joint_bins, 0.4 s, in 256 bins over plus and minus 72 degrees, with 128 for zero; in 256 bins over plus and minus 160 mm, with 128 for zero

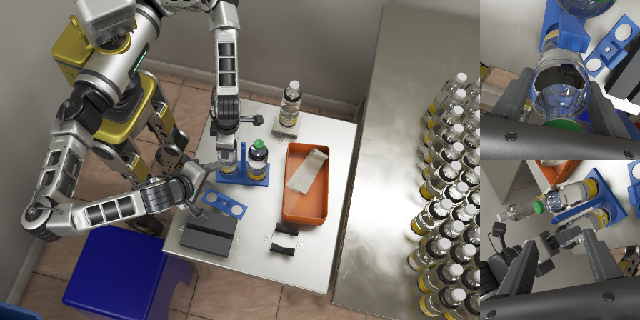R joints 112 75 -90 104 -50 71 47, 441 -242 325, 27 69 -68, -18 -66 -73, 50. L joints 125 -9 -122 76 -41 69 81, 412 -91 194, -4 -2 -100, 28 -96 1, 57. Torso joints 480. Base. Camera 678 -643 1393, -16 40 -90, 93 37 0

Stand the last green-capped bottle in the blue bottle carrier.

132 127 124 126 128 131 133 115 125 127 127 124 128 130 126 110 128 128 128 128
